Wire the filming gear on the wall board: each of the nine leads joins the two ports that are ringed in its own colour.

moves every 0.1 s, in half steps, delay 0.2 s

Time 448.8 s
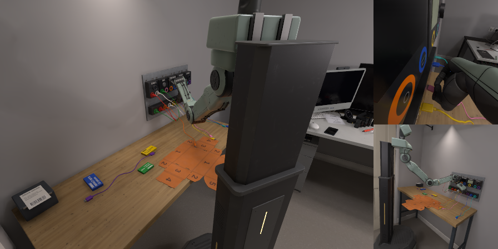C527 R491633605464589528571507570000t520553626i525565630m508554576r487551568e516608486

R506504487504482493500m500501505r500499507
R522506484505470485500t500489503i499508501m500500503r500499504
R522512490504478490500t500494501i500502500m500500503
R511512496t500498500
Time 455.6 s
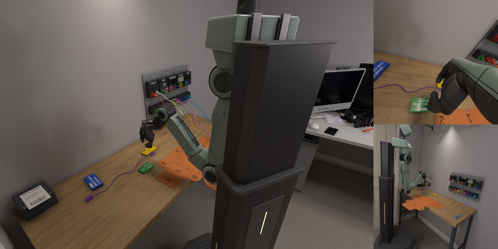C527 R443643458479597486443500582016t522532629i523581631m508553590r487548579e533644413

R430528431501490498500
R430530434501490498500
R430530437501492498500
R430530437501494498500
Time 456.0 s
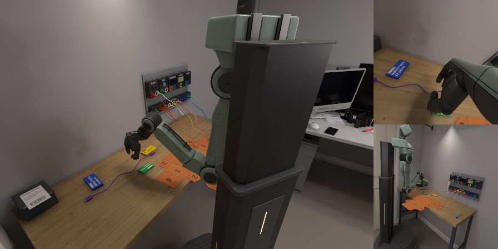C527 R428649442483598486436500577016t522532629i523581631m508553590r487548579e528644413

R430532437501494498500
R430532437501494498500
R431532440501494498500
R432534441501492498500
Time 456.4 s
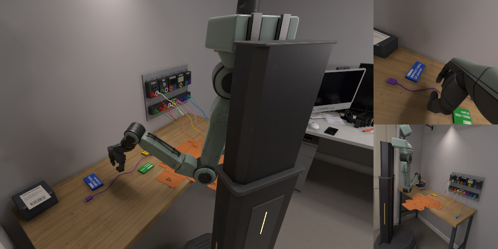C527 R413656428486598487432500574016t522532629i523581631m508553590r487548579e518642411

R441540449500492500500
R454546458500492500500
R473546474502492501500
R486542488500492503500
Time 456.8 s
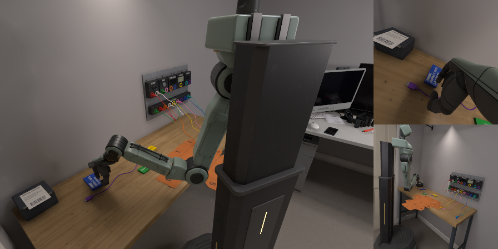C527 R399665415489599487428501570016t522532629i523581631m508553590r487548579e510640409

R494526498
hold
hold
hold
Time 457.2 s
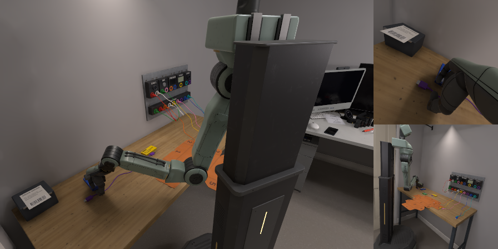C527 R396672412488599487425500566016t522532629i523581631m508553590r487548579e511641409

R488508487
R475516473
R475522473
R482526481
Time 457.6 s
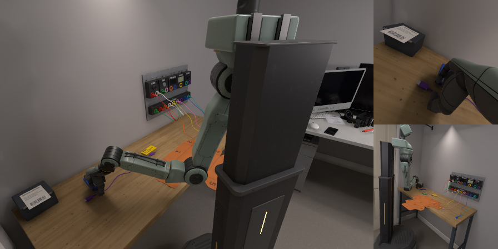C527 R394673410488598487425500566016t522532629i523581631m508553590r487548579e509640408

R492528491
R500526497
R502516501
Rt500498500
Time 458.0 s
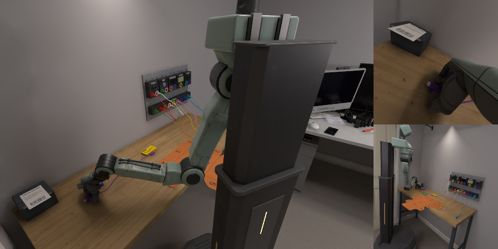C527 R391679407488598487425500566016t522532629i523581631m508553590r487548579e507639407

Rt500501499i500497499m500500498r500500499
Rt500505499i501494498m500499496r500500496
Rt501510497i502489496
Rt502519494i504482492m500500496r500500496
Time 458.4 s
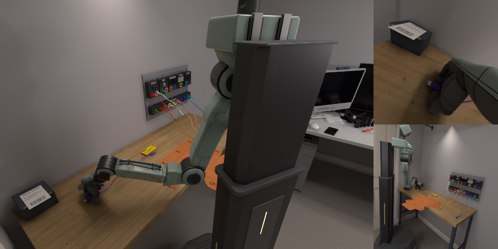C527 R391679407488598487425499566016t522531627i523579630m508553589r487548579e507639407

Rt503527488i505476486m500500496r500500497
R503508500498500499500t503526488i504477487r500500497
Rt503526487i504475485m500500496r500501497
Rt504526486m500500496r500501497
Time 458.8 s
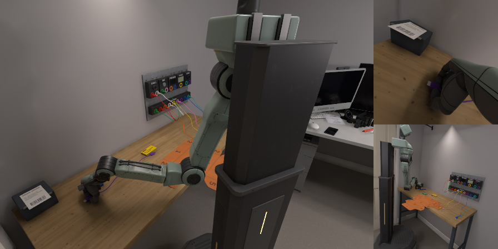C527 R391679407488598487425499566005t523539627i525573629m508552584r487548574e507639407

Ri505474483r500501497
R503510503m501500496r500501497
hold
R503508503
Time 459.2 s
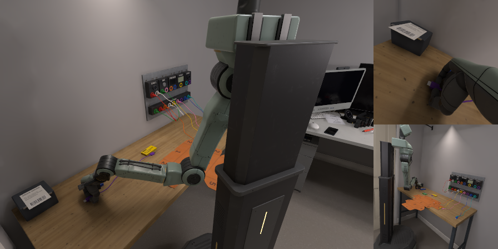C527 R391679406488598487425499566004t522539628i524574629m508552579r487549570e507640407

R506490505t504525485m500502498r500502499
R509468511
R511440512497498503500t503524485i505475483
R514422512492498506500t502520488i504478486m500501498r499501498
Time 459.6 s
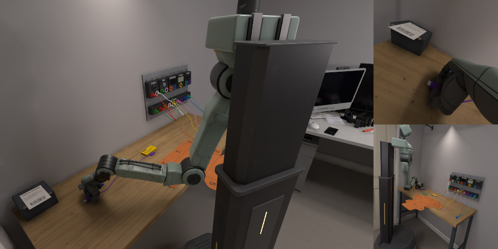C527 R392677407488598487425500566005t523539628i524573630m509553576r487551568e508640407

R514410512486496509500t501516491i503482489m500501497r499501497
R511404512483494514500t501514493i502483491m500500499r500501498
R511404512481494516500t501517491i502481489r501500500
R512402513481494516500t502520489i503478487m500499502r500500501
